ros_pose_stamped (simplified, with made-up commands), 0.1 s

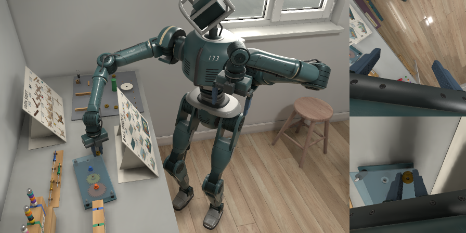R 535 -294 834, 0 0 -100, -92 38 0, 22. L 358 260 1248, 0 0 -100, -4 100 0, 110. Base. Camera 1227 604 1932, -65 -43 -63, -57 82 2
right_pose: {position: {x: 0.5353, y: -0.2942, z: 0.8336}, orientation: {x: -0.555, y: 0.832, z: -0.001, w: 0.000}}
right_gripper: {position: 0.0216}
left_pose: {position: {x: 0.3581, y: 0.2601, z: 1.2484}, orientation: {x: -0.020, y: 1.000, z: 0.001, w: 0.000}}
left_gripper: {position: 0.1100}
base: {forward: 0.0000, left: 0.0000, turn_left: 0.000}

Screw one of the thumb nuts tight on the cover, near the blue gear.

right_pose: {position: {x: 0.5350, y: -0.2935, z: 0.8316}, orientation: {x: -0.503, y: 0.864, z: 0.003, w: 0.001}}
right_gripper: {position: 0.0366}
left_pose: {position: {x: 0.3583, y: 0.2601, z: 1.2483}, orientation: {x: -0.020, y: 1.000, z: 0.001, w: 0.000}}
base: {forward: 0.0001, left: 0.0001, turn_left: 0.000}
